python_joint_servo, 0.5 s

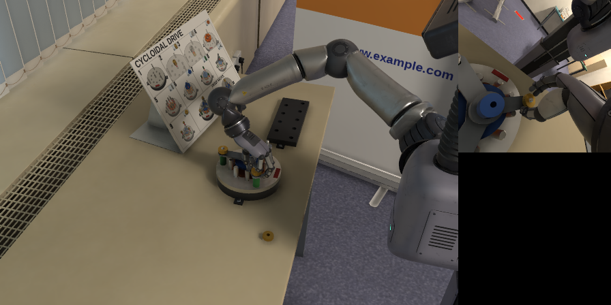R joints 117 38 46 81 142 96 42, 446 -188 91, 0 1 -100, -96 28 0, 34, tips 12 16 104, 20 63 105, 5 63 105, -8 34 55. Torso joints 753. Base. Camera 233 772 903, 23 -76 -61, -96 -29 0
arm.servo_j([2.033, 0.668, 0.802, 1.405, 2.481, 1.674, 0.728])
arm.gripper.move(0.034)
arm.move_thumb(0.012, 0.016, 0.104)
arm.move_index(0.020, 0.063, 0.105)
arm.move_middle(0.005, 0.063, 0.105)
arm.move_ring(-0.008, 0.034, 0.055)
torso.move(0.753)
base.move(0.000, 0.000, 0.000)

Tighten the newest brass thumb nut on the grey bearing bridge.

arm.servo_j([2.047, 0.551, 0.833, 1.514, 2.150, 1.801, 0.169])
arm.move_thumb(0.012, 0.016, 0.105)
arm.move_middle(0.006, 0.063, 0.105)
arm.move_ring(-0.008, 0.034, 0.056)
